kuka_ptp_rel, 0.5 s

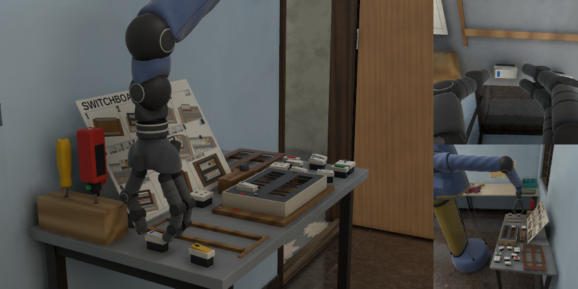R joints 89 2 -127 82 -53 4 -4, 745 100 49, -1 0 -100, -100 8 1, 53, tips 0 -39 176, 15 37 178, -15 37 178. Torso joints 815. Camera 137 995 467, 46 -86 -23, -88 -47 -2

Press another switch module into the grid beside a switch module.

PTP_REL {A1 -0.65, A2 -0.15, A3 -0.19, A4 -0.61, A5 0.26, A6 -0.26, A7 -0.31}
GRIP(53.5)
